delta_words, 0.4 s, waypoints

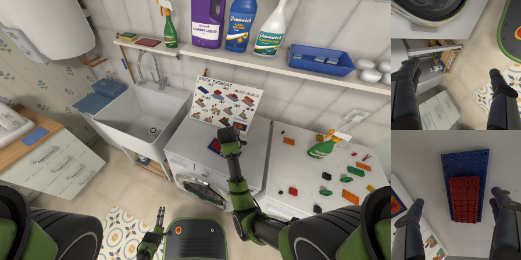R 200 684 432, 9 99 13, -57 15 -81, 126, tips 0 -72 147, 12 73 147, -12 73 147. L -220 1083 96, 0 69 72, 0 72 -69, 126, tips 0 75 145, 12 -74 147, -12 -74 147. Base. Head 0 52. Camera 1595, 0 78 62, 100 0 0

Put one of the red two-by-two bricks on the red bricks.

R right 15 up 17 near 10 tipaway 0 close 16t500509499i500489500m500488500 L right 0 B500500500
